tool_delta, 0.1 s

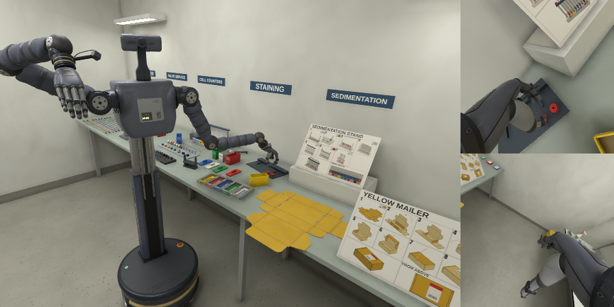R -483 178 823, 0 100 0, 58 0 -82, 96, tips 15 -12 123, 21 106 124, 4 106 125, -13 107 122, -28 104 102. L 297 684 1599, -1 100 0, -91 -1 -41, 32, tips 15 -23 124, 24 -71 125, 7 -71 125, -10 -40 66, -21 -39 60. Base. Camera 777, 1 36 93, 100 -2 0

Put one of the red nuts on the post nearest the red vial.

R500499500t500500500 L510490527501499497499t500500500m500501500r500500500l500500500 B500500500
